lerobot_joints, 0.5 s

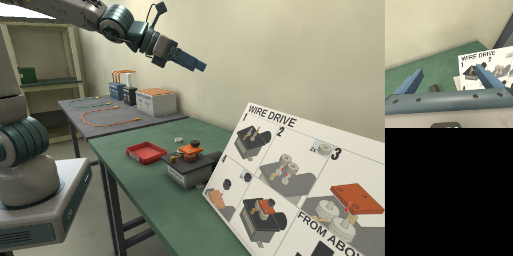R joints 27 -14 21 124 47 11 130, 549 -14 1216, 88 -1 -48, 2 -100 7, 110. Torso joints 486. Camera 419 -656 1256, 17 93 -32, 98 -19 -2
{"j1.pos": 27.3, "j2.pos": -13.6, "j3.pos": 20.8, "j4.pos": 123.9, "j5.pos": 46.7, "j6.pos": 10.6, "j7.pos": 130.5, "grip.pos": 100, "t1.pos": 486.4}

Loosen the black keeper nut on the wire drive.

{"j1.pos": 9.0, "j2.pos": -6.0, "j3.pos": 9.0, "j4.pos": 123.4, "j5.pos": 17.2, "j6.pos": 27.1, "j7.pos": 153.2, "grip.pos": 100, "t1.pos": 487.0}
